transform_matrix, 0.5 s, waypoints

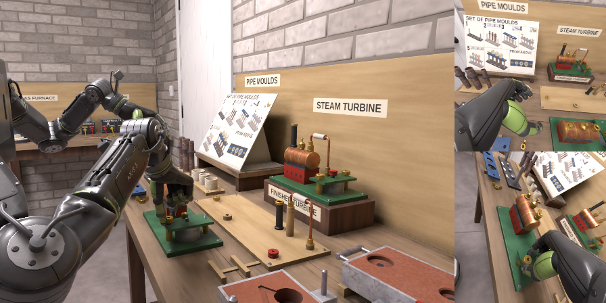R 416 -120 920, 1 0 -100, 70 72 0, 10, tips 16 29 125, 15 64 126, 7 44 70, -9 39 63, -21 41 57. L 457 189 1058, 23 -60 -77, -93 -36 0, 62, tips 15 -8 124, 21 -85 125, 4 -86 126, -13 -86 122, -28 -88 109. Camera 252 -819 1196, 40 90 -18, 91 -41 -1
right matrix: -0.719 0.695 0.005 0.416 0.695 0.719 -0.004 -0.120 -0.006 0.001 -1.000 0.920; gripper: 0.010; thumb: 0.016 0.029 0.125; index: 0.015 0.064 0.126; middle: 0.007 0.044 0.070; ring: -0.009 0.039 0.063; little: -0.021 0.041 0.057
left matrix: 0.274 -0.934 0.227 0.457 -0.715 -0.356 -0.601 0.189 0.643 0.002 -0.766 1.058; gripper: 0.062; thumb: 0.015 -0.008 0.124; index: 0.021 -0.085 0.125; middle: 0.004 -0.086 0.126; ring: -0.013 -0.086 0.122; little: -0.028 -0.088 0.109

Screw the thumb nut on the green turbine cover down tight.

right matrix: -0.718 0.696 0.006 0.416 0.696 0.718 -0.004 -0.120 -0.007 0.001 -1.000 0.920; gripper: 0.003; thumb: 0.000 0.035 0.124; index: 0.029 0.059 0.125; middle: 0.007 0.044 0.069; ring: -0.009 0.040 0.063
left matrix: 0.274 -0.934 0.227 0.457 -0.715 -0.356 -0.602 0.189 0.643 0.003 -0.766 1.058; little: -0.027 -0.087 0.109
